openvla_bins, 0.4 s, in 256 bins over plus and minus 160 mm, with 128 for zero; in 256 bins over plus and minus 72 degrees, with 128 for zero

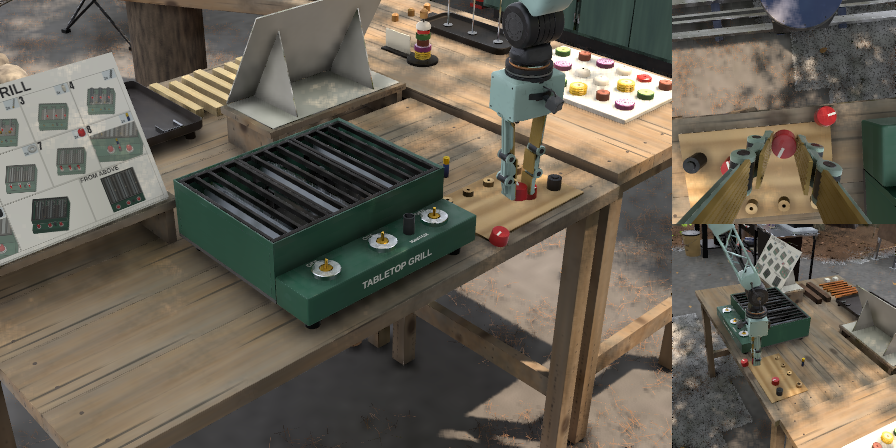R 368 -81 1974, 2 86 52, -89 25 -38, 34. Base. Camera 1043, -2 -86 -51

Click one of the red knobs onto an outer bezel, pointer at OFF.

74 119 81 128 107 115 0 128 128 128
